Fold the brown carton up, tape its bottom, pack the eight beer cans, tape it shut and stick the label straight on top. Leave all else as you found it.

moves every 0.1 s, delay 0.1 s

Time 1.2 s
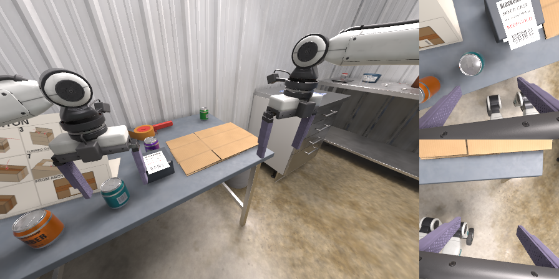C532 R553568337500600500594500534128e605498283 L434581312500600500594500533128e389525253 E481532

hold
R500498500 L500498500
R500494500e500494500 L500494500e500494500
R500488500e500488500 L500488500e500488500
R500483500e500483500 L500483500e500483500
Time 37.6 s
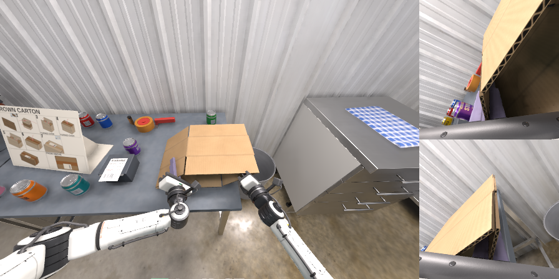C546 R530636348473519594561579501003e579611217 L455635346472519594561579502003e407599256 E500546

Re520494511
Re522493514
Re524491516
Re526489520
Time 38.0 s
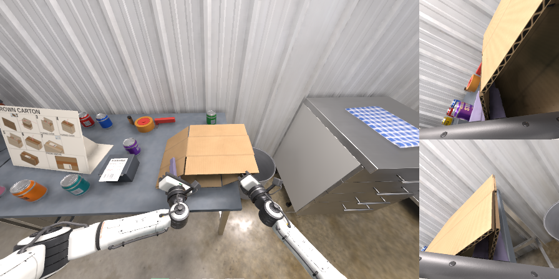C546 R530636348473519595561579501003e587609222 L455635346472519594561579502003e407599256 E500546

Re527488522
Re526486524
R499500500e524484526
Re521483527
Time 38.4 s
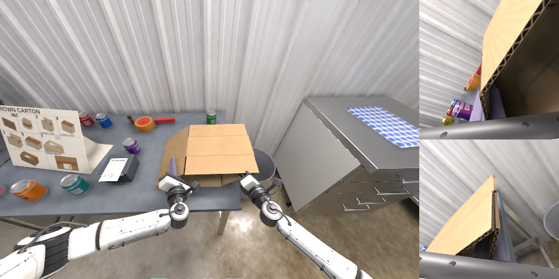C546 R530636348473519595561579502003e598603232 L455635346472518594561579502003e407599256 E500546

Re519483527
Re516483527
Re514482527
R499500500e511482526 L502500499500501498500
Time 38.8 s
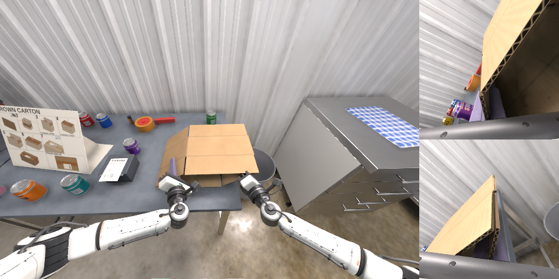C546 R530636348473518595561579502003e604596243 L454635346472518594561579502003e407599256 E500546

R499490500500499491500e510483522 L501490499500501490500
R499477501500499481500e510483518 L501477499500500480500
R499470500498499476500e509482519 L500469499498499475500
R498470498495499475500 L499469498496499474500
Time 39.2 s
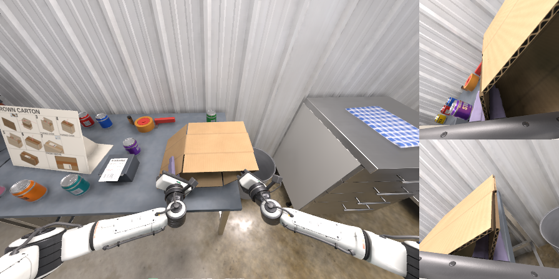C546 R530630348477524594575567502003e609588252 L454629346476524594574567502003e402596255 E500546

R497471497493498475500 L498469498494498474500
R497471496492497475500 L498469497492497474500e482486501
R497472496490496477500 L498469496490496476500
R497472495488495478500 L497470495488496477500
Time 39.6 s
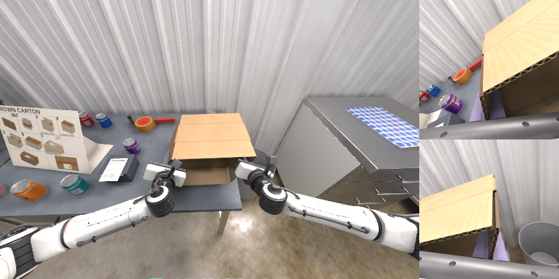C546 R529617347486541590594535499003e609580263 L453617344485541590594535500003e394591255 E500546

R496473493485494479500 L497471493485495478500
R496474491483493482500e488472534 L496472492483493481500
R496475491481493484500e486470534 L496474491482493483500
R495476490480492485500e484466533 L496475490481492485500
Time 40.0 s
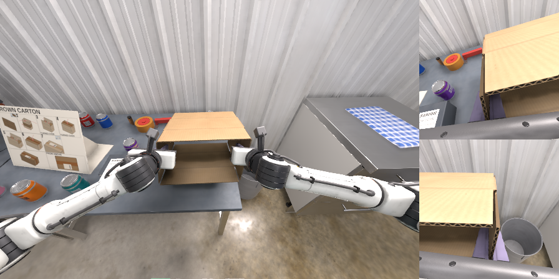C546 R528606344494564577600507502003e604568277 L452605341493564576600507503003e393586260 E500546

R495479489480491486500e482466529 L496477490480491485500
R496481489480490486500e480470525 L497480490480491486500e508485524
R495484489480489487500e479475521 L496484490480489487500e502478524
R494488490480487488500e479478518 L495488490480488488500e498475520
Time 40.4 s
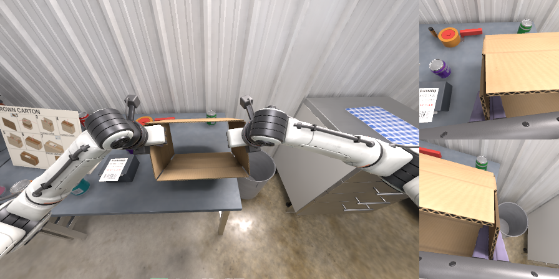C546 R526596339503586551597486518003e596555288 L450595336501586550597487519003e395580270 E500546

R494491490480486489500e480474516 L495491490480487488500e496476516
R494492490480486489500e481467515 L496492490481486488500e495476513
R495493490481485490500e481464513 L496493491481485489500e493477510
R495494490481484491500e481466510 L496495492482484490500e492478507
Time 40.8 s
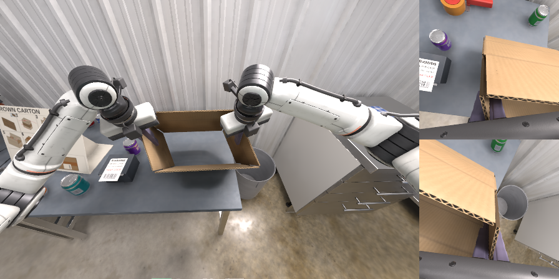C546 R525593336509596528590480539003e587542295 L448592332509596527590481539003e393569276 E500546

R495497492483482492500e480470508 L496498492483482491500e492480504
R495500493484480493500e480474506 L496500493484480493500e492482502
R495502494485479494500e480479505 L496502494485479494500e492483501
R496503495485479495500e479489505 L497504495486479495500e491485499
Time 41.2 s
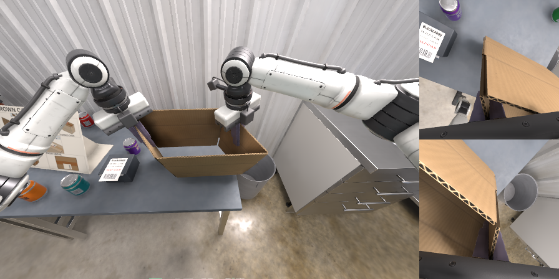C546 R523593333517598506573483566003e578531298 L446592328517598505573484566003e390562277 E500546

R496504495485479495500e477492504 L497505495485480495500e492485499
R496505495484481495500e474489504 L497505495485481495500e492485499
R498507495487494497504e478491503 L498505498488494496500e497483504
R500509495491511498504e486500502 L500506501492512498500e503480509
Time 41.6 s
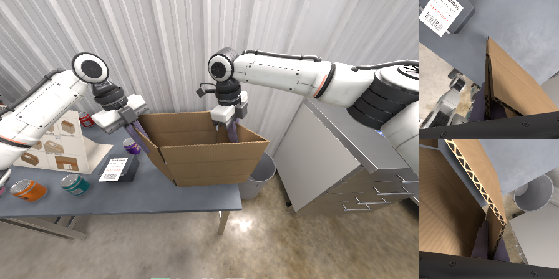C546 R521594332524596489555496583006e568527299 L445595325524596488555497584006e387555278 E500546

R501509497495523499500e494506501 L502506503496523499500e508479512
R501508498498528500504e501507501 L502507504499527499500e510482512
R500507499500530500500 L502507502501530499500e511483512
R500507500500531500500 L502506502501531499500e512484511
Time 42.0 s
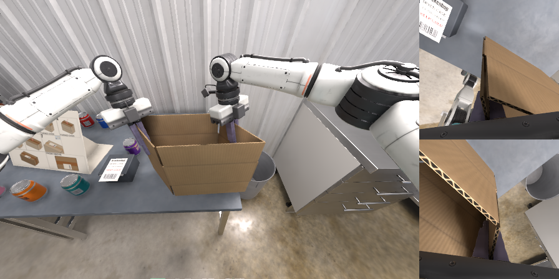C546 R522598331518595475581500559003e568530300 L445598326518595474581501559003e392547283 E500546

R500508501500530500500 L502506502500530500500e514487511
R500509501500528500500 L502508502500528500500e514492510
R500510500500523500500 L502510501500523500500
R500511500500517500500 L502511500500517500500
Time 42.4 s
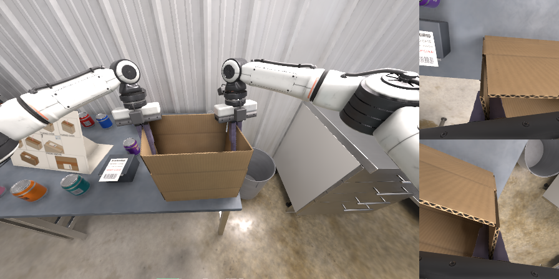C546 R522601331506595470598500519003e572533299 L446601327506595469598500520003e398543288 E500546

R500508500500510500500 L501508500500510500500
hold
hold
R500501501500500500500 L500501501500500500500
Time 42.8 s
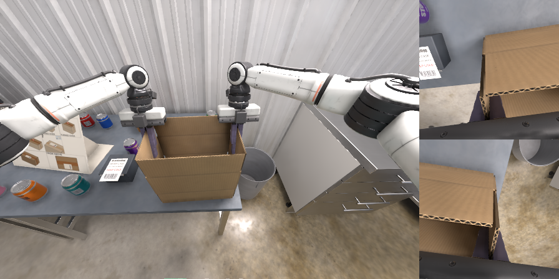C546 R522603332502595470600500507003e574534299 L446604327502595469600500507003e399544289 E500546

hold
hold
hold
R500500500 L500500500
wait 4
R500501500500500500540 L500501500500500500540
R500504499499500500540 L501501500500500500540
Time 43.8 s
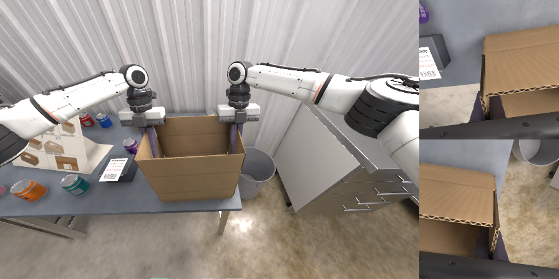C546 R522603331502595470600500507003e574533299 L446604327502595469600500507005e399544288 E500546

R500505499499500500540 L502502499500500500540e500495501
R501505499499500500540 L501502500500500500540e500495501
R501502500500500500540 L499500500500500500540
R500499500500500500540 L500500500500500500540
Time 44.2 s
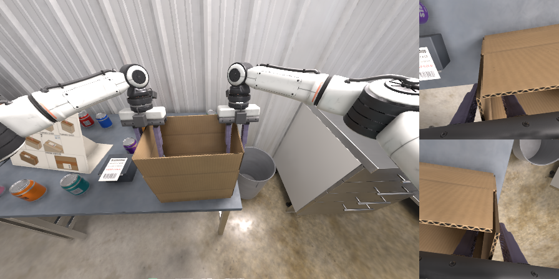C546 R522603331502595469600500507069e574534299 L446603327502595470600500507066e398542288 E500546

R500500499500500500540 L500500500500500500540
R500500500500500500540 L500500500499500500540
R500500500500500500530 L500500500499500500532
R500500500 L500500500500500500500
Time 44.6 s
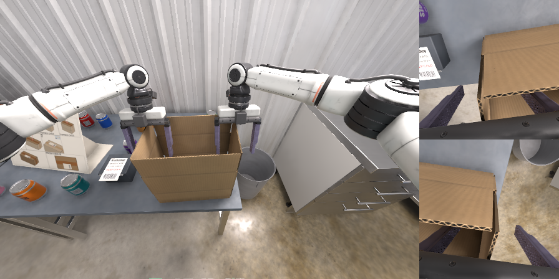C546 R522603331502595469600500507128e574534299 L446603327502595469600500507128e399542289 E500546

hold
hold
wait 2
Le500497500
hold
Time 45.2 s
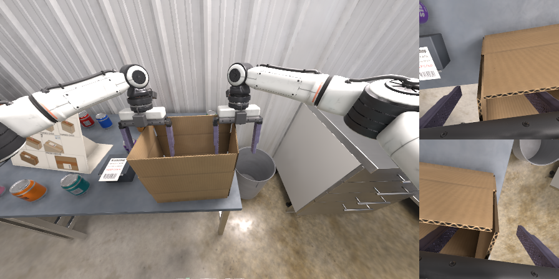C546 R522604331502595469600500507128e574534299 L446604327502595469600500507128e399542289 E500546

R500489500 L500489500
R500468500 L500469500e499477501
R500450500 L500450500e500457499
R500442500 L500441499e503451498
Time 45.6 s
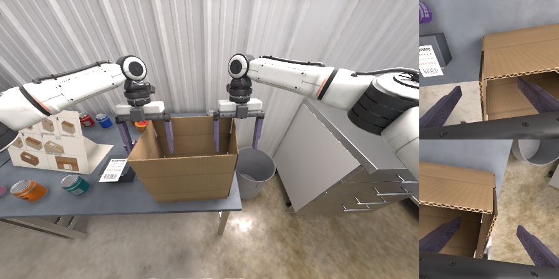C546 R522592331502595470600500507128e574528299 L446592327502595469600500507128e399532289 E500546

R500443501500503501500 L500442498501502499500e502454494
R499450503500508502500e498471495 L499451497504506496500e495465490
R500465504499514504500e504477494 L499465493507512492500e484482485
R499480508499520506500 L499481490510518488500
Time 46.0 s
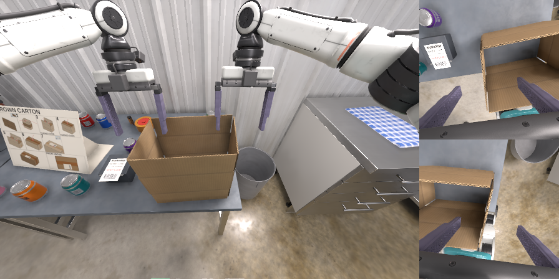C546 R522571332495595470600504496128e574517297 L446571325505597475600494497128e396517284 E500546

R500491510500524508500 L500492488512522485500
R500495511500526508500 L500496487513523485500
R500495511500526508500 L500495486513522485500
R499495512500526508500 L500494486513522485500
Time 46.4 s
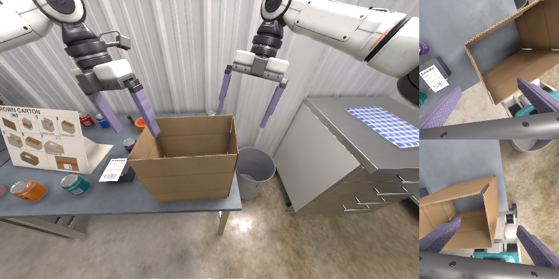C546 R522567337474593475590515459128e584518294 L446568320521597490589477462128e382521273 E500546

R500495512500526508500 L500494486513522485500
R500494512500526508500 L501494486513522485500
R501493512500526508500 L501494485513523485500
R501493513501525509500 L500493485513523485500
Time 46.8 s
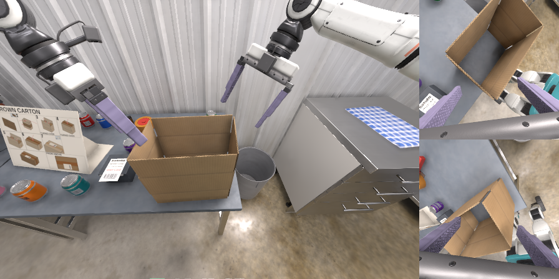C546 R522564343454588492561525425128e595520290 L446564312544590500561471426128e371528261 E500546

R501495511501520507500 L500494487510518488500
R501498505500511503500 L500497494505509494500
L500499499
R500500501
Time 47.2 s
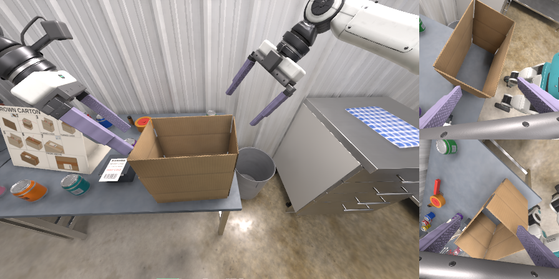C546 R522563345449586500548528417128e601521286 L446563310551586501548472417128e368531254 E500546

hold
R496508500 L499508500500500500500
R488525500e498506502 L496525501
R479534499 L500534502
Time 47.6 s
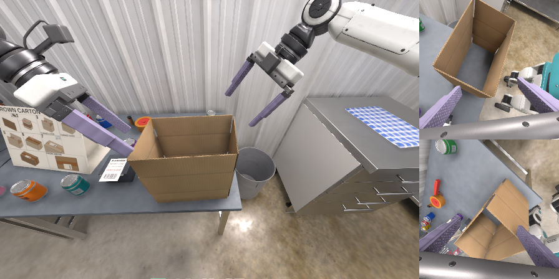C546 R520568345449586500548528417128e600522287 L445568310551586501548472417128e367532253 E500546

R473528498 L514528502
R469520498 L527520502
R467515498 L534515502
R467515498 L534515502e512501522
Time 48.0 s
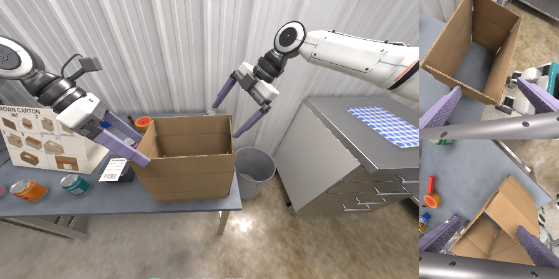C546 R507578344450586499549527417128e593525291 L455578311550586501549472417128e369535258 E500546

R468519498501499500500 L532519502499499501500e513501522
R472526497502497499500 L528526502498498501500e512504520
R478532497503497498500 L522531502497497502500e512507518
R484530498504495500500 L515530503496495500500e507508511
